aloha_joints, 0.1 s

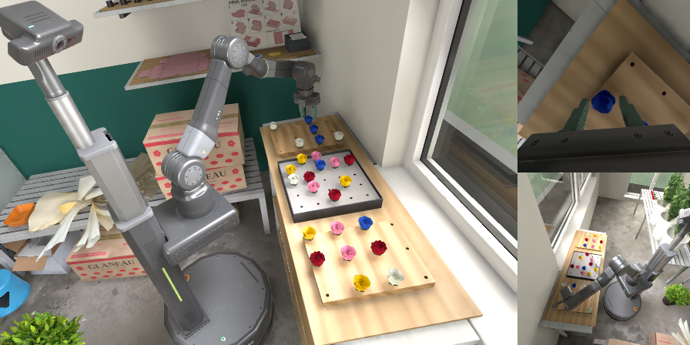R joints -9 50 59 1 64 -6, 712 44 80, 11 3 -99, 26 -97 0, 52. Torso joints 456. Base. Camera -156 -852 751, 41 67 -62, 79 -60 -12
[-0.163, 0.879, 1.025, 0.012, 1.120, -0.106, 0.47, 0.456, 0.000, 0.000, 0.000]

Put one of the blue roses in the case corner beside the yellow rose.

[-0.163, 0.897, 1.043, 0.009, 1.082, -0.105, 0.45, 0.456, 0.000, 0.000, 0.000]
